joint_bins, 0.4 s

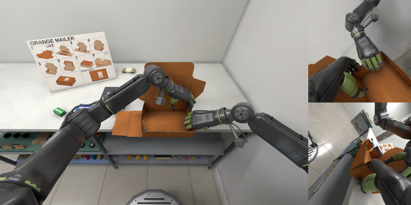R joints 27 58 -38 114 89 -56 -62, 418 -185 819, 30 11 -95, 1 99 12, 4, tips 16 46 120, 20 65 124, 4 66 124, -13 67 121, -27 71 109. L joints 63 6 -59 81 74 -70 -32, 479 -126 893, 9 -11 -99, 3 99 -10, 59, tips 15 -10 125, 21 -83 126, 4 -84 125, -12 -85 122, -27 -86 109. Torso joints 369. Base. Head 0 47. Camera 102 -2 1337, 68 0 -73, 0 -100 0

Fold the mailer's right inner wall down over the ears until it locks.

130 127 128 125 132 125 128 1 128 129 128 128 127 128 128 127 128 128 127 128 128 126 128 122 126 132 125 131 136 125 157 128 128 128 128 128 128 128 128 128 128 128 128 128 128 128 128 128 128 128 128 128
